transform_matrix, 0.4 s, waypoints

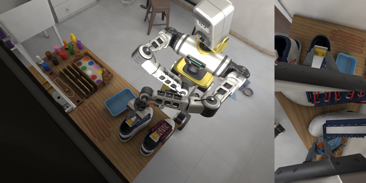R 360 -54 904, 38 -42 -82, 91 0 42, 22. L 564 -94 962, 45 -6 -89, -12 -99 0, 35. Base. Camera 820 93 1859, -41 -27 -87, -62 78 5
right matrix: 0.176 0.906 0.384 0.360 0.907 0.002 -0.420 -0.054 -0.382 0.422 -0.822 0.904; gripper: 0.022
left matrix: 0.886 -0.118 0.448 0.564 -0.105 -0.993 -0.056 -0.094 0.452 0.002 -0.892 0.962; gripper: 0.035
base: 0.000 0.000 0.000

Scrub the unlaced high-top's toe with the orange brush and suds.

right matrix: 0.163 0.907 0.387 0.369 0.915 0.007 -0.403 -0.071 -0.368 0.420 -0.829 0.885; gripper: 0.000
left matrix: 0.888 -0.114 0.446 0.564 -0.102 -0.993 -0.052 -0.094 0.449 0.001 -0.894 0.962; gripper: 0.000
